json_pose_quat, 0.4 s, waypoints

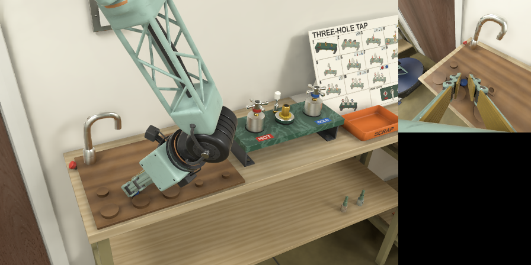R 759 169 35, -33 58 -74, 87 50 0, 24. Camera 588 -576 720, 35 74 -57, 91 -42 1
{"arm": {"position": [0.759, 0.169, 0.035], "rotation": [0.311, -0.468, -0.808, -0.180], "gripper": 0.024}}

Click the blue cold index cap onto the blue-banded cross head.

{"arm": {"position": [0.760, 0.169, 0.041], "rotation": [0.310, -0.468, -0.808, -0.180], "gripper": 0.011}}
